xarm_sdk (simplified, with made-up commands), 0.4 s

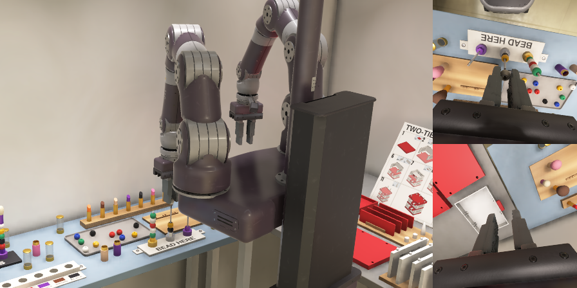R 386 -338 241, -1 0 -100, 41 91 0, 26. L 363 -5 143, 0 0 -100, 15 99 0, 16. Base. Camera -883 1168 902, 64 -69 -33, -72 -69 5
right.set_servo_cartesian([385.8, -337.6, 240.5, 180.0, -0.4, 155.8])
right.set_gripper_position(232)
left.set_servo_cartesian([363.2, -5.3, 142.9, -179.8, -0.2, 171.5])
left.set_gripper_position(143)
base.move(0.0, 0.0, 0.0)

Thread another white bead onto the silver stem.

right.set_servo_cartesian([385.9, -337.5, 240.5, 180.0, -0.4, 155.8])
left.set_servo_cartesian([363.7, -5.9, 108.7, -179.8, -0.1, 171.5])
left.set_gripper_position(91)
